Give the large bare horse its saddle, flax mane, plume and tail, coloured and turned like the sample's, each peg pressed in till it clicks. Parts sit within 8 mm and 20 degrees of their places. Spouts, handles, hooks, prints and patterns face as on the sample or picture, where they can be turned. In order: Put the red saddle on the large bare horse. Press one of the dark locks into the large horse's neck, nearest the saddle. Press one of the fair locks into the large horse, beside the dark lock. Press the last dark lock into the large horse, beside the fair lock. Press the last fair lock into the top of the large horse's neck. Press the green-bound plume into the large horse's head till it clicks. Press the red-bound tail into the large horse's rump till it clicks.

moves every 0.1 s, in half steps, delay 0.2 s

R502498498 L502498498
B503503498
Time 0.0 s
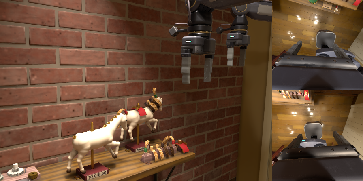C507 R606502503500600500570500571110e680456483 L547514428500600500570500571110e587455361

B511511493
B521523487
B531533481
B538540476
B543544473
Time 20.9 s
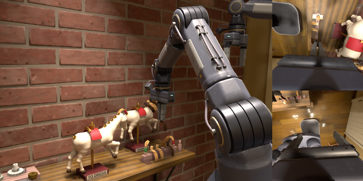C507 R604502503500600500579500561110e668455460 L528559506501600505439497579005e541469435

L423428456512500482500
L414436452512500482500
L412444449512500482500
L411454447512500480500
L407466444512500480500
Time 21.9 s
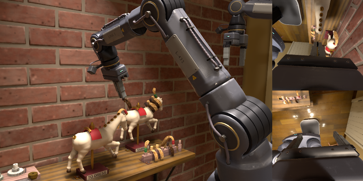C507 R604502503500600500579500561110e668455460 L486534482532591526439499579005e518466408

L425536446509500487500
L438540455506500491500
L468548477
L493556494502500498500
L511550506
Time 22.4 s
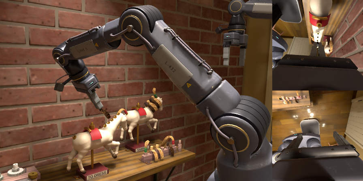C507 R604502503500600500579500561110e668455460 L466543469543584533439500579005e504476405

L514532509
L511514506
hold
hold
hold
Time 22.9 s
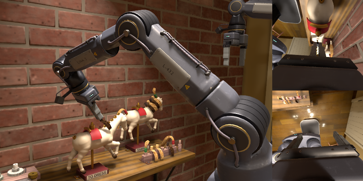C507 R604502503500600500579500561110e668455460 L468553470543584534439499579006e502478406

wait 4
L504498501
hold
hold
hold
L506508501500498500500
L509516504
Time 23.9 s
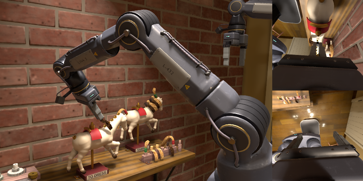C507 R604502503500600500579500561110e668455460 L468552470543584534439500579008e502478406

L513522507
L513520507
L513520507
L511518506
L509514504
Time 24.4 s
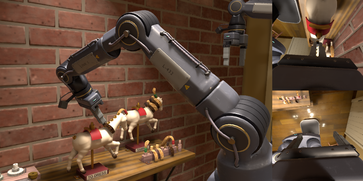C507 R604502503500600500579500561110e668455460 L470557472543584534438500579008e502479406

hold
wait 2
L506508501
L504504499498500500518
L502502498
L502500498500500500500
